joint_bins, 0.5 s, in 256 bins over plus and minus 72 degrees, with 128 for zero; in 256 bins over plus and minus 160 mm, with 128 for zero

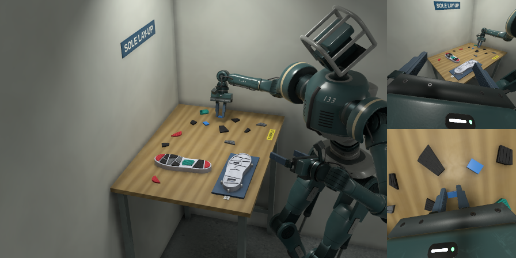R joints -36 51 61 76 -106 98 -88, 192 -662 43, 22 23 -95, 70 -72 -1, 24. L joints 23 46 5 109 -55 75 -65, 427 207 341, 18 -98 -7, -94 -15 -31, 110. Torso joints 410. Base. Camera 1263 1256 1179, -37 -79 -49, -89 45 -4

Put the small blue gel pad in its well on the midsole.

127 125 129 139 128 130 136 48 128 128 128 128 128 128 128 255 128 128 128 128
